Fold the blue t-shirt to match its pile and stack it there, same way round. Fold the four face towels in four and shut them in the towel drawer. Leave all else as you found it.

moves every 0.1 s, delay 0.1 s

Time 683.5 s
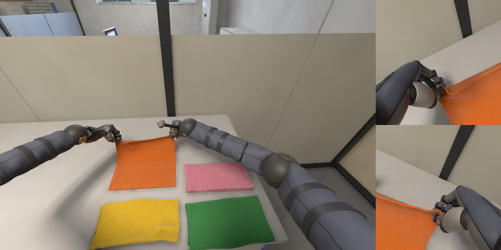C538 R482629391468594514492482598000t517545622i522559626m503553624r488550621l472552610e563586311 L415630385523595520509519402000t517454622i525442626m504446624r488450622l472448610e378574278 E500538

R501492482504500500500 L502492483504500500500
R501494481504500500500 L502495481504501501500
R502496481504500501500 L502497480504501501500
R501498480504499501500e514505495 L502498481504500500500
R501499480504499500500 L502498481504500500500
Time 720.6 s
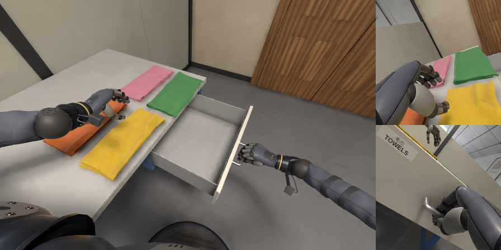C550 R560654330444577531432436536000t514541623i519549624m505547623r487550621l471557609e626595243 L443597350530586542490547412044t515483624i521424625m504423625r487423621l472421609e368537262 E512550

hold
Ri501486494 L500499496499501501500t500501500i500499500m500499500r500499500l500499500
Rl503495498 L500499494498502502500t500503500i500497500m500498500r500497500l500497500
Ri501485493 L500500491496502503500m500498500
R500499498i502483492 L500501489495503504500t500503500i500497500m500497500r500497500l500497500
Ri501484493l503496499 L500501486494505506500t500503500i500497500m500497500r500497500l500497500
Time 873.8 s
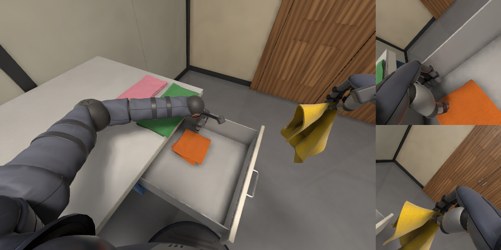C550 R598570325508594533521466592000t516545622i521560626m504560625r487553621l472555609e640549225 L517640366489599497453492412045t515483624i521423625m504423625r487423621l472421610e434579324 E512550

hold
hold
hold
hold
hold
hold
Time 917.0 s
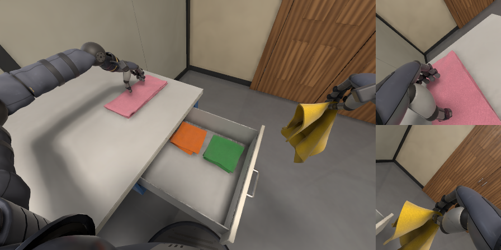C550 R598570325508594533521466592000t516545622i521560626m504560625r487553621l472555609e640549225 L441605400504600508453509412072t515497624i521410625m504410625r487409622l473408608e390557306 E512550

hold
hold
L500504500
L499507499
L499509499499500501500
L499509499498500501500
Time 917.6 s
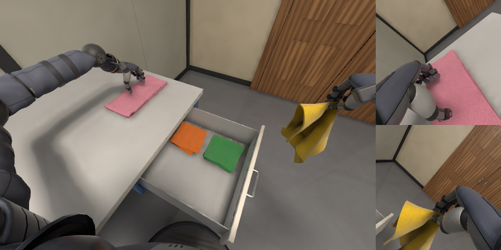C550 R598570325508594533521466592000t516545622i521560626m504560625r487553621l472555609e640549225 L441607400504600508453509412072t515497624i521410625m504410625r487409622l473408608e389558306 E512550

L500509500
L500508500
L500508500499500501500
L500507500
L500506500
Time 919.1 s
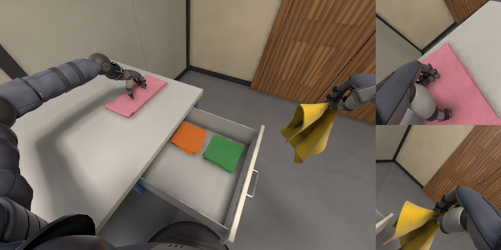C550 R598570326508594533521466592000t516545622i521560626m504560625r487553621l472555609e640549226 L441615400503600505453506412070t514496624i521412626m504411625r487412622l473411609e391560307 E512550

Lt503467494i499516498m501509499r500503500
L499503500501500499500t502474493i499516497m500513498r500509500l500508500
Lt501487496i500511498m500511499r500511500l499508500
Lt499502501i500503500m500506500r500507500
L500500499t499515505i500495501m500500501r500501500
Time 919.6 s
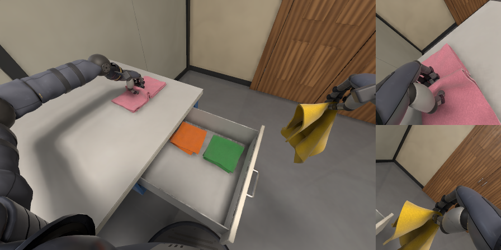C550 R598570325508594533521466592000t516545622i521560626m504560625r487553621l472555609e640549225 L441616400503600506453507412015t517459619i520433624m504425624r487423622l473421609e391560306 E512550

Lt498521505i500491502m500497501r500498500l500499500
Lt499517504i501494502m500500501r501500500l500501500
L500501500501500500500t499513502i501496501r500501500
Lt500505501i500501500m500503500r500503500l500503500
Lt500497500i500503500m500500499r500506500l500506500
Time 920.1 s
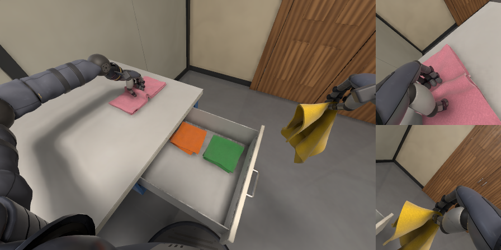C550 R598570325508594533521466592000t516545622i521560626m504560625r487553621l472555609e640549225 L441615400503600507453508412038t515478624i521426626m504425625r488425622l472423609e390560306 E512550

Lt501490498i500506499m500501499
Lt501481496i500509498m500503499
L500502500500500499500t502474492i499513497m500506499r500502500
Lt503475491i499514496m500508498r500502500l500502500
L499500500501500500500t502482493i500512497m500508499r500504500l500503500
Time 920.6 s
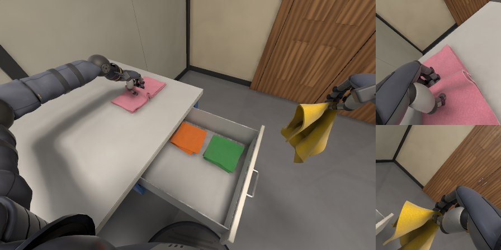C550 R598570325508594533521466592000t516545622i521560626m504560625r487553621l472555609e640549225 L441616400504600507453508412015t516462621i521435624m504429624r488431622l472429609e390560306 E512550

L500500500501500500500i500511497r500504500l500504500
Lt502485494i500512497m500506499r500504500l500504500
L500500500i499513497r500504500l501504500
Lt502484493i499514496m500506499l501504500
L500500500501500500500t502482492i499515495m500506499r500503500
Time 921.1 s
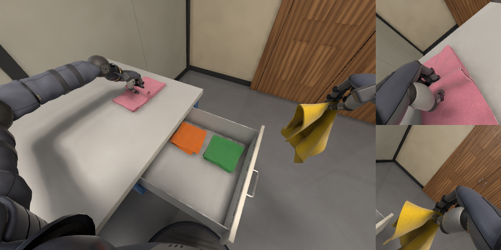C550 R598570325508594533521466592000t516545622i521560626m504560625r487553621l472555609e640549225 L441616400504600508453509412007t517458620i521437625m504435624r488436622l472434609e390560306 E512550

Lm500506499l500502500
Lt502480491i500516495m500506498r500503500l500502500
L500500500500500499500
Lt502479490i499517494m501507498
Li499518494r500502499l500501500
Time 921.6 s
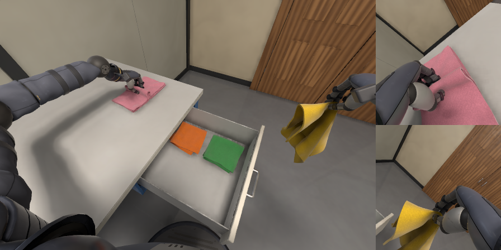C550 R598570325508594533521466592000t516545622i521560626m504560625r487553621l472555609e640549225 L441615400505599509453510412006t517458621i522437625m504437624r488440622l473438609e389560305 E512550

hold
L500500500501500500500l500501500
Lt502478489m500507497r500502500l500501500
L500499499l500501500
hold
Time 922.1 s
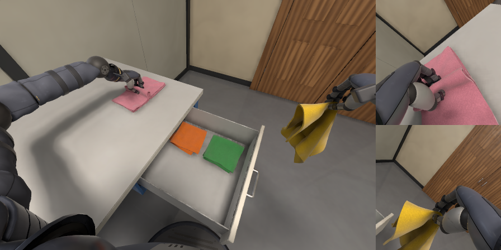C550 R598570325508594533521466592000t516545622i521560626m504560625r487553621l472555609e640549225 L441615400505599510453511412005t517458621i522438625m504438624r488441622l473440609e389561305 E512550

Li498518493
hold
L499499500
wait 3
L500497500
L500494500499500500500
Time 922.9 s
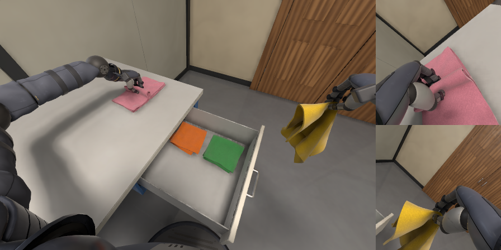C550 R598570325508594533521466592000t516545622i521560626m504560625r487553621l472555609e640549225 L441615400505599510453511412005t517458621i521437625m504438624r488442622l473440609e389560305 E512550

L500490500
L501487500
L500484500499500501500
L500481500
L500480500499500501500t502477489
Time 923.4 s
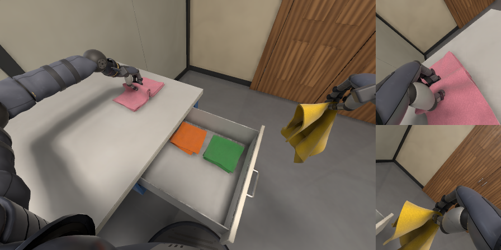C550 R598570325508594533521466592000t516545622i521560626m504560625r487553621l472555609e640549225 L441609400505600508453509412005t517458621i521437625m504438624r488442622l473440609e389559305 E512550

L500480500499500501500
L500480500498500501500m500507497r500501500l500501500
L501479500i499519493
L501480500499500500500m500508497e501489502
L501480499499500500500
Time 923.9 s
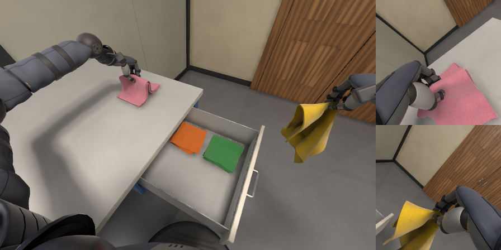C550 R598570325508594533521466592000t516545622i521560626m504560625r487553621l472555609e640549225 L441598400503600506453507412005t517458622i521437625m504438624r488442622l473441609e390555306 E512550

L501480498499500501500
L501480497499500501500r500501500
L502480497499500501500
L502481496498500501500
L502481496
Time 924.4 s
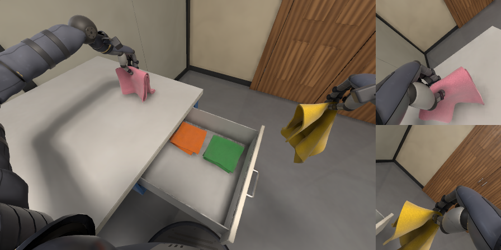C550 R598570325508594533521466592000t516545622i521560626m504560625r487553621l472555609e640549225 L441588399502600504453505412005t517458622i521437626m504438624r488443622l473441609e390550307 E512550

L502481496499500500500
L502483496
L502486496499500501500
L501489498
L501493499
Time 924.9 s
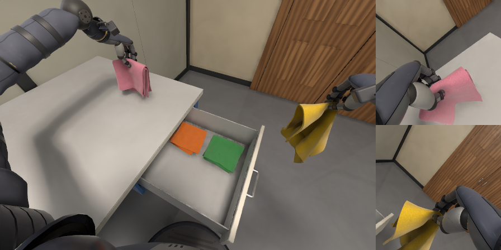C550 R598570325508594533521466592000t516545622i521560626m504560625r487553621l472555609e640549225 L443578397501600502453502412005t517458622i521437625m504438624r488443622l473441609e391547307 E512550

L501497499
hold
hold
hold
hold
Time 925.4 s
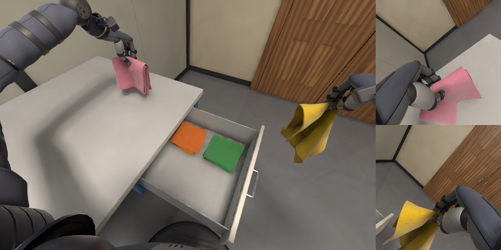C550 R598570325508594533521466592000t516545622i521560626m504560625r487553621l472555609e640549225 L443576396501600502453502412005t517458622i521437625m504438624r488443622l473441609e391547307 E512550

hold
hold
hold
hold
hold
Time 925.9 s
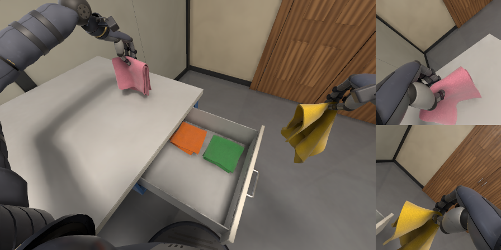C550 R598570325508594533521466592000t516545622i521560626m504560625r487553621l472555609e640549225 L443576396501600502453502412005t517458622i521437625m504438624r488443622l473441609e391547307 E512550

hold
hold
hold
hold
hold
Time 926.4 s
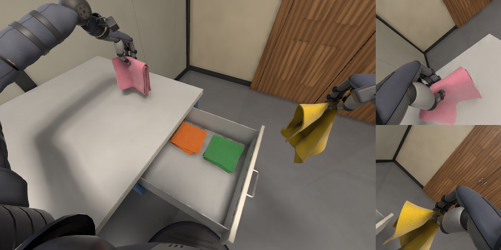C550 R598570325508594533521466592000t516545622i521560626m504560625r487553621l472555609e640549225 L443576396501600502453502412005t517458622i521437625m504438624r488443622l473441609e391547307 E512550

hold
hold
hold
hold
hold
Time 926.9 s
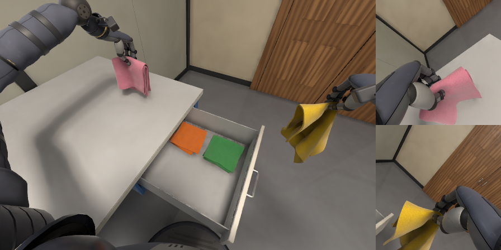C550 R598570325508594533521466592000t516545622i521560626m504560625r487553621l472555609e640549225 L443576396501600502453502412005t517458622i521437625m504438624r488443622l473441609e391547307 E512550

hold
hold
hold
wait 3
L502499497
L504499494
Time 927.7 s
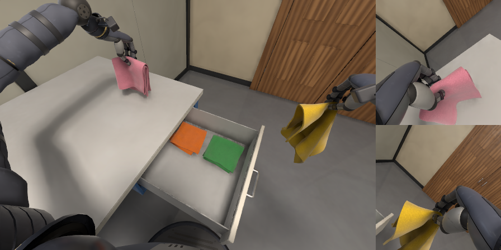C550 R598570325508594533521466592000t516545622i521560626m504560625r487553621l472555609e640549225 L443576396501600502453502412005t517458622i521437625m504438624r488443622l473441609e391547307 E512550

L507499492
L509499489
L512499486499500500500
L514499483
L517498480
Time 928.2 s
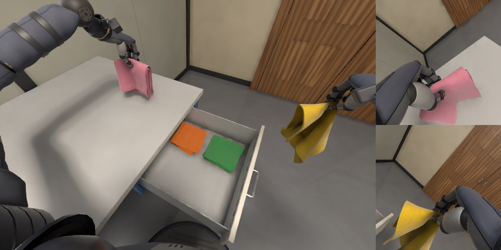C550 R598570325508594533521466592000t516545622i521560626m504560625r487553621l472555609e640549225 L447576391501600501453502412005t517458622i521437625m504438624r488443622l473441609e390547306 E512550

L519498478499500500500e496494495
L520499477e497494496
L520499477
L519500477499500501500
L519500477
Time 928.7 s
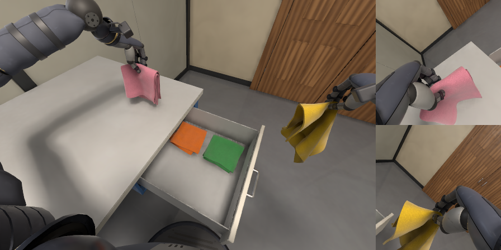C550 R598570325508594533521466592000t516545622i521560626m504560625r487553621l472555609e640549225 L457575379501600501453501412005t517458622i521437625m504438624r488443622l473441609e388545304 E512550

L520499477
L520499477499500500500
L520500477
L520500477498501500500
L520499477
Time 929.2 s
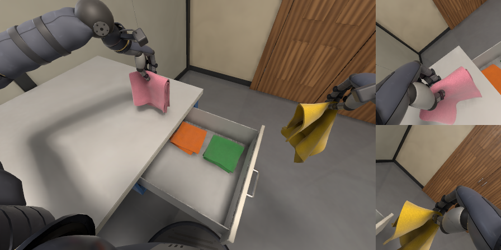C550 R598570325508594533521466592000t516545622i521560626m504560625r487553621l472555609e640549225 L468575367500600500453500412005t517458622i521438625m504438624r488443622l473441609e389544305 E512550

L520499477499500501500
L520500477
L520500477499500500500
L520501477e510493507
L520501477499500501500e511491508
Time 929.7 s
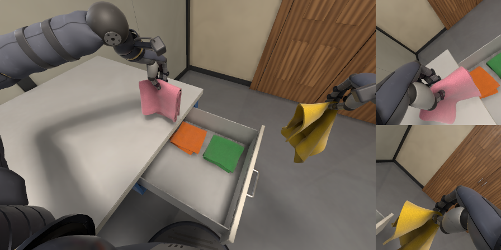C550 R598570325508594533521466592000t516545622i521560626m504560625r487553621l472555609e640549225 L479575354499600498453498412005t517458622i521438625m504438624r488443622l473441609e393542308 E512550

L520500477499500501500
L520501477498500500500
L520501478498500500500t502476488
L520501477
L520501477499500501500
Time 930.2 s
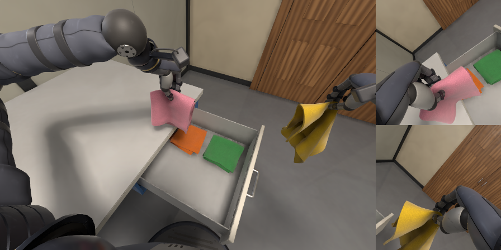C550 R598570325508594533521466592000t516545622i521560626m504560625r487553621l472555609e640549225 L490576341498600496453495412005t517458622i521438625m504438624r488443622l473441609e399539313 E512550

L520501477
L520501477499500501500
L520502477498500501500
L519504478e523490509
L519506478
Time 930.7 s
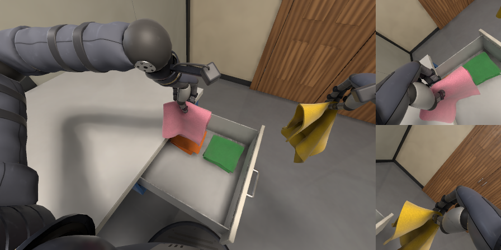C550 R598570325508594533521466592000t516545622i521560626m504560625r487553621l472555609e640549225 L501577328497600494453493412005t517458622i521438625m504438624r488443622l473441609e411535319 E512550

L520507478499500500500
L520509478498500500500
R500500500500499500500 L519511479
L518513480499500501500
L517514480499500501500
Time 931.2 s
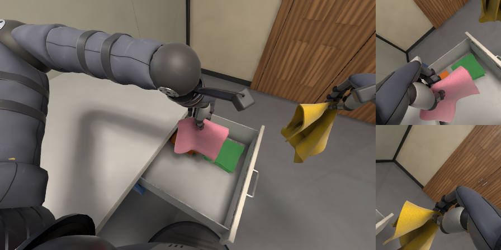C550 R598570325508594533521466592000t516545622i521560626m504560625r487553621l472555609e640549225 L512581316496600492453491412005t517458622i521438625m504438624r488443622l473441609e425533324 E512550

L516515480498500501500
L515517480
L513518480498500501500
L509520480497500501500
L506523481497500501500
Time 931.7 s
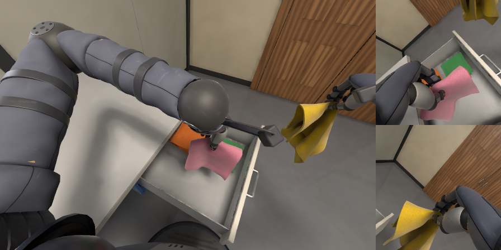C550 R598570325508594533521466592000t516545622i521560626m504560625r487553621l472555609e640549225 L521590305494599489454488412005t517458622i521438625m504439624r488443622l473441609e440535328 E512550

L503524483497501502500l500501500
L501525485496501502500e514510501
L500523487496500502500e511510501
L499520490497500502500i499519493
L499517492497500501500
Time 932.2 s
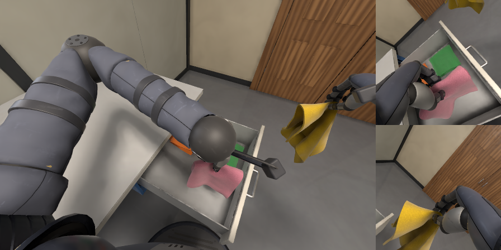C550 R598570325507594533521466592000t516545622i521560626m504560625r487553621l472555609e640549225 L522604296491598483454480414005t517458622i521438625m504439624r488443622l473442609e449541329 E512550

L498515494497500501500
L498511496
L499507497r500501499
L499504498499500500500
hold
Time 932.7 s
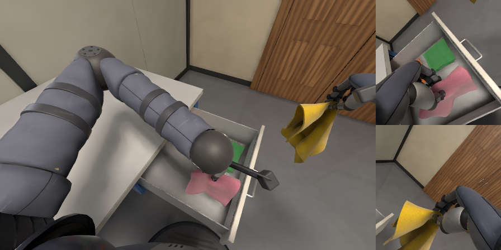C550 R598570325507594533521466592000t516545622i521560626m504560625r487553621l472555609e640549225 L522611293489597479454477414005t517459622i522438625m504439624r488443622l473442609e451547330 E512550

hold
L500499500
hold
hold
L499501498500500501500
